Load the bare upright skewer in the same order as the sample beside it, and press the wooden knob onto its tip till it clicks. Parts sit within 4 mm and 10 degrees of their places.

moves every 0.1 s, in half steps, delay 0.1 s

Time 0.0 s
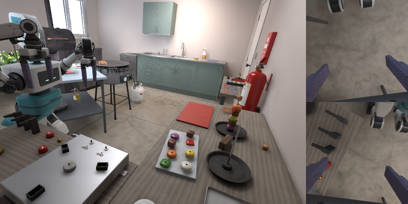C522 R355566447500600500510500600128e292521414 L390584518500600500510500600128e360530586

hold
R500496500 L500496500
R500488500e500486500 L500486500e500486500
R500474500e500472500 L500474500e500472500
R500462500e500462500 L500464500e500462500
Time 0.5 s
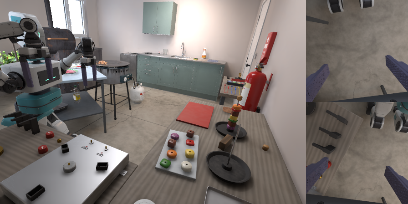C522 R355563447500600500510500600128e292518414 L390581518500600500510500600128e360527586

R500454500e501458502 L500454500e499458498
R500448500e502456504 L500446500e498456496
R500452500e501458502 L500452500e499458498
R500458500e500460500 L500460500e500460500
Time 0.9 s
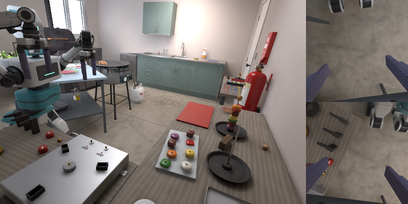C522 R355553447500600500510500600128e292509414 L390570519500600500510500600128e360518586

R500462500e500460500 L500462500e500460500
R500464500e499460498 L500464500e501460502
R500460500e500458500 L500460500e500458500
R500458500e500458500 L500458500e500458500
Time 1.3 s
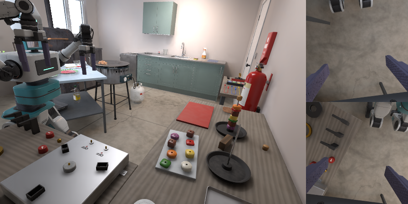C522 R355544447500600500510500600128e292500414 L390562519500600500510500600128e360509586

R500458500e500458500 L500458500e500460500
R500460500e500460500 L500460500e500460500
R500460500e500460500 L500460500e500460500
R500460500e500460500 L499460498e500460500
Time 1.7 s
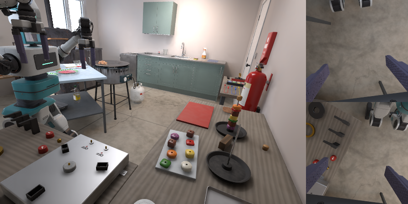C522 R355535447500600500510500600128e292491414 L390552519500600500510500600128e360500586

R500462500e500460500 L499462498e500460500
R500466500e499462498 L500466500e501462502
R500476500e500466496 L500476500e502466504
R500488500e500480496 L500488500e502480504
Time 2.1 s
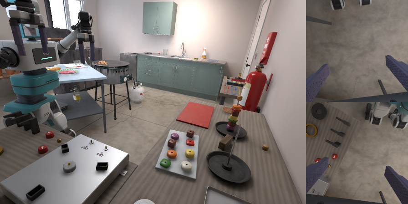C522 R355528447500600500510500600128e292482414 L390545518500600500510500600128e360491586

hold
hold
hold
hold
B500500502
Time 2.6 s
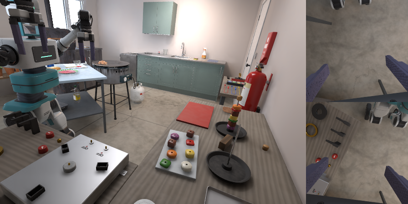C522 R355527447500600500510500600128e292482414 L390545518500600500510500600128e360491586

B500500513
B500500529
R502500504 L502500504 B500500546
B500500558
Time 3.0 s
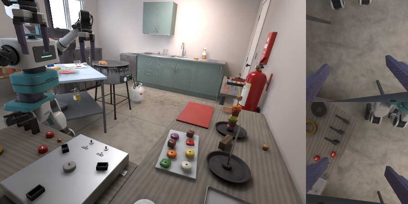C522 R360527451500600500504500600128e301482415 L390545525500600500504500600128e355491592

L500500504 B500500563
B500500562
R500498500 B500500554
B500500542
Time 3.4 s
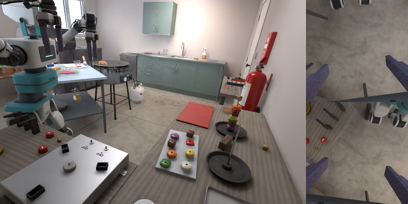C522 R373527468500600500485500599128e321482421 L389545546500600500485500599128e342491605

B500500525
L501500496
R499500496 B504500496
B510500490
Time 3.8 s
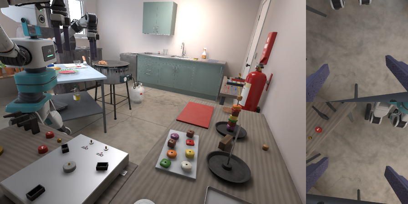C522 R377527474500600500479500598128e326482423 L388545552500600500479500598128e339491608

B517500487
B523500483
B529499479
R500500498 B534499474
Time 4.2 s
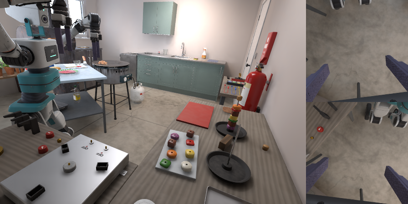C522 R382527471500600500484500599128e330482422 L397545549500600500484500599128e353491606

L502500498 B538499470
B543499466
B548498463
B553498459
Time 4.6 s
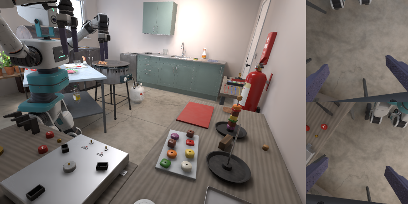C522 R393527464500600500493500600128e337482420 L415545541500600500493500600128e379491601

B557498456
B561497453
B564497451
L501500497 B566497448
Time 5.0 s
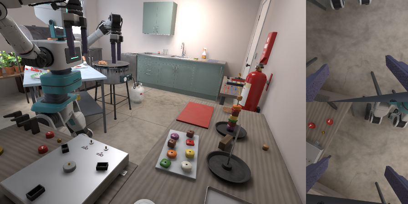C522 R409527453500600500507500600128e348482417 L442545525500600500507500600128e414491590

B568497446
B570496445
B572496445
B573496444
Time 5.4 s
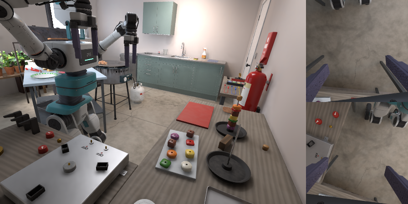C522 R425527437500600500523500597128e359482411 L469545503500600500523500597128e453491571

R499502498 B573496443
B572496443
R499500499 B572496444
B571497445
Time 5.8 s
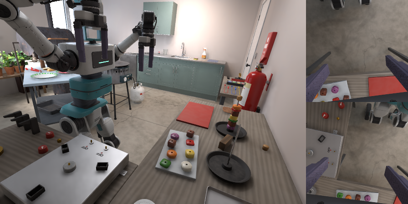C522 R439527417500600500540500592128e369482403 L494545474500600500540500592128e490491544

B570497446
B567497447
B565497449
B562497452
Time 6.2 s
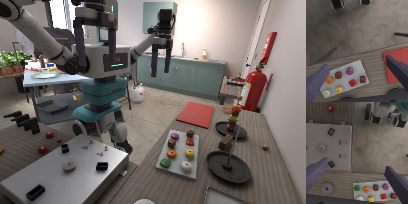C522 R449527396500600500554500584128e377482395 L512545444500600500554500584128e520491514

B558497455
B554498458
B550498461
B546499464
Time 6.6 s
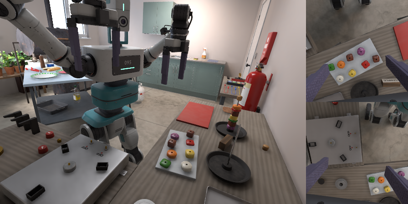C522 R454527378500600500565500576128e383482387 L524545417500600500565500576128e540491486

B541499468
L499500502 B536499472
B530499477
B525500481
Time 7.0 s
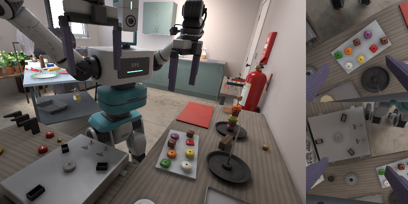C522 R456527365500600500572500569128e386482381 L529545397500600500572500569128e551491466

B519500485
R502500501 L501500503 B513500489
B507500494
R499498502 L499498502
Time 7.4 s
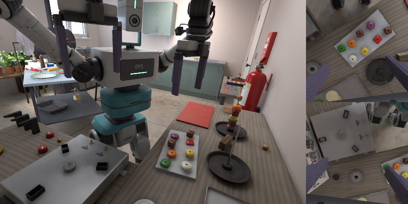C522 R457527359500600500575500566128e388482378 L531545389500600500575500566128e555491459

hold
hold
hold
hold
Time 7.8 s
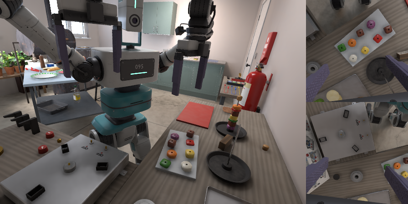C522 R457527360500600500575500566128e388482379 L531545389500600500575500566128e555491459

R501506504505504498460 L514498503499506497460
R500512511511510493460 L527494508499514496460
R501520515516518491460 L543490511498524493460
R502526518519522488460 L555488513497530490500
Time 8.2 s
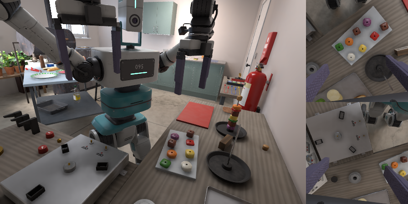C522 R457530362504600507580492560102e385484377 L537544390503600499581498558128e557491461

R503528522522524485460 L562486516497534490500
R505528523524526485469 L563486518498534489460
R505526523526526486500 L563486520500534489475e520498533
R506524524526524488500 L562484522500534489500
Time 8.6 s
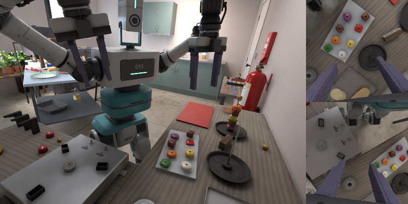C522 R458536366518596523587474541053e378493374 L550541394510599495593493535088e563491468

R508522524526524488500 L558486523502534488500
R508520524526524488500 L549488522501530490500
R508516524527522489500 L536492517503522492500
R510514525529522489500 L527494514502516494500
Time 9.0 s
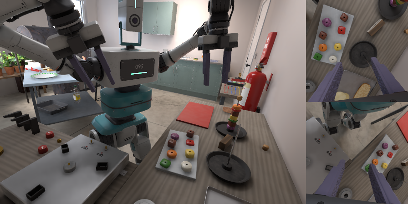C522 R460540372532588537590460518053e371503372 L561538398515599493598486514065e567492473

R512512526529522491500 L528494512502516494500
R513510524531520492500 L534492517503520492500
R515506524531520492500 L544492524503528491500e513500530
R517506525532520492500 L551490531503532491500
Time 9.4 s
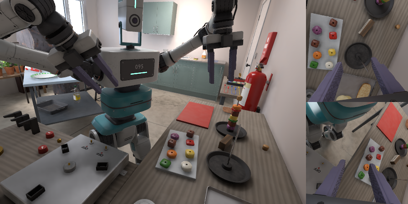C522 R463542377544575549588452493053e366516369 L569536402519598492598480497065e569493478

R517504523532518494500 L552490533505534491500
R518502521532516494500 L552492533508534490500
R519500519534516495500 L551492535508534488500
R519500519533516497500 L549492536508536490500
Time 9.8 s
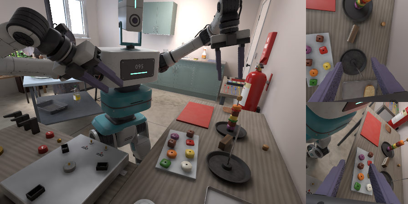C522 R467543382554559560583453470053e365531366 L580534410525597491592474471065e573495486

R521498518535516498500 L546494538510536491500e510506538
R526498518535514498500 L546496538510534491500
R529502515534512499500 L544496537510534491500
R531502515535512502500 L543498539510534491500
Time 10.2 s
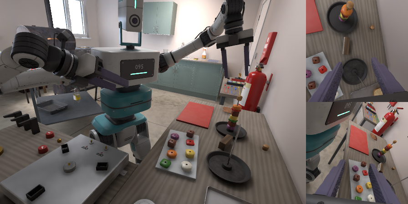C522 R472543386562542566578463450053e367546365 L590533418529595490579471446065e576497494

R538506513537510505500 L541500540512534491500
R545508512534510506500e506502494 L539500539512534491500
R550514509529510508500e525530483 L536500536512534491500
R552516510526508511500 L534502536511532493500
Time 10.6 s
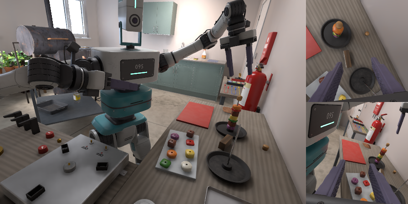C522 R481545389566527570575481437053e369550363 L599533426532594490560472425065e578500502

R543516509517506511500 L533504537513532494500
R533516508512504508500 L535506540513534494500
R539522510511504510500 L530506541513534494500
R554530515511506517500 L529508538513534494500
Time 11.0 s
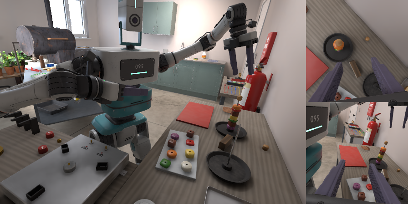C522 R490549391566524571574495433053e377559359 L606534435534594490538477410065e580504509

R572544524509506522500 L528510535513534494500e501514534
R582556532507508528500 L527512537513534494500e499512533
R583562536502510530500 L525510537513534494500
R578568537496510530500 L523512536513534494500
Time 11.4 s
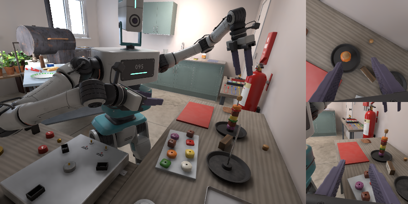C522 R510562399563535569569515429053e395566352 L613537444536593490509486401065e580508516

R573574539491512531500 L520514533514534497500
R570578542487514529500 L520514533514534497500
R563580544480514527500 L518514532512534496500
R554584545476514525500 L515516529512532496500
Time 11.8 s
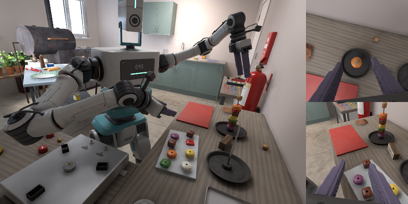C522 R523577407560553560560521423053e414566348 L616540450536593490486495401065e580512522

R546584544473516522500 L512512521510524497500
R539584539470516519500 L508508513507514498500
R530580536467514514500 L504504508503508499500
R520572533469512510500
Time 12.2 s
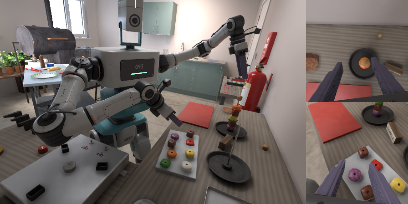C522 R532595417556572540549511413053e433566349 L618542454536593490473500404065e580515525

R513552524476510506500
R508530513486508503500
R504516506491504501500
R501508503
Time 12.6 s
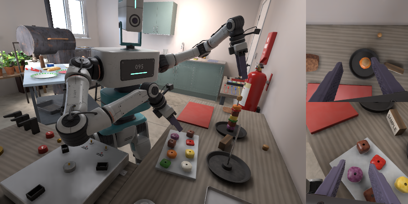C522 R534603420555579527544500410053e443568352 L618542454536593490473500404065e580515525

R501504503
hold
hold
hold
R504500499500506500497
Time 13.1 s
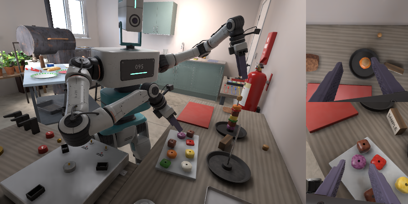C522 R534604421555579527544500410053e443568352 L618542454536593490473500404065e580515525

R510500501500514500497
R516500504500522500500
R522500504500528500500
R524500504500530500500
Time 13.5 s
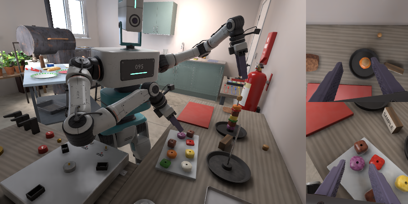C522 R536604421558579520533500405050e448570355 L618542454536593490473500404065e580515525

R524500504500532500500
R522500504500532500500
R520500505498528499500
R516500504498522499500
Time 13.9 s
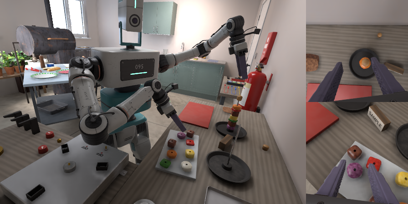C522 R542604422561579506510500400050e458572361 L618542454536593490473500404065e580515525

R510500501500514500500
R504500501
R500500500500502500500
R500500500
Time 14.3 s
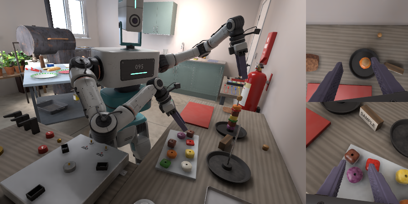C522 R543604422562579500501500400050e460573363 L618542454536593490473500404065e580515525

L500500500
R500502500
R500516500
R500532500
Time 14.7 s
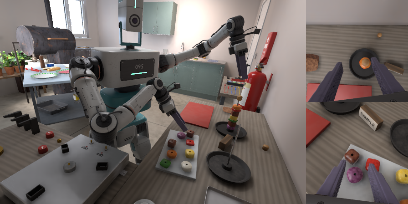C522 R543605422562579500500500400050e460574364 L618542454536593490473500404065e580515525

R500544500
R500546500
R500542500
R500532500
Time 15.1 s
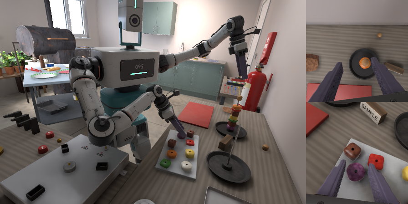C522 R543614422562579500500500400050e457578364 L618542454536593490473500404065e580515525

R500518500
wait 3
R500500500500500500497
R500500500500500500496
hold
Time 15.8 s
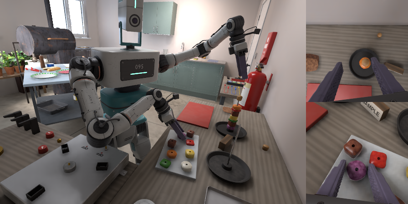C522 R543617422562579500500500400050e456579365 L618542454536593490473500404065e580515525

hold
R500500500500500500497
hold
R500500500500500500497
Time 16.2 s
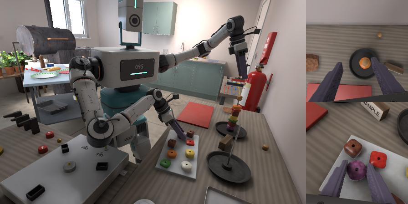C522 R543617422562579500500500400042e456579365 L618542454536593490473500404065e580515525

hold
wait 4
R500480500
R501456498e517472493
R504428495500498500500
